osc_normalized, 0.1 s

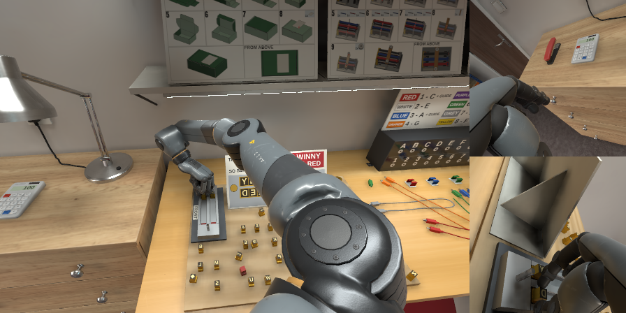R 522 -403 928, -16 18 -97, -94 -32 9, 6, tips 15 30 123, 25 60 125, 6 45 64, -14 42 57. L 569 209 1183, 0 0 -100, -100 0 0, 96, tips 17 13 122, 29 -106 123, 6 -107 125, -18 -107 121. Base. Head -51 38. Camera 105 -67 1494, 50 -62 -61, -78 -63 0

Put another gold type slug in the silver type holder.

[-0.006, 0.010, 0.065, 0.000, 0.000, -0.028, 0.85, -0.001, 0.008, 0.000, 0.001, 0.008, -0.002, 0.000, 0.000, 0.000, 0.000, 0.000, 0.000, 0.000, 0.000, 0.000, 0.000, 0.000, 0.000, -1.00, 0.000, 0.000, 0.000, 0.000, 0.000, 0.000, 0.000, 0.000, 0.000, 0.000, 0.000, 0.000, 0.000, 0.000, 0.000, 0.000, 0.000]
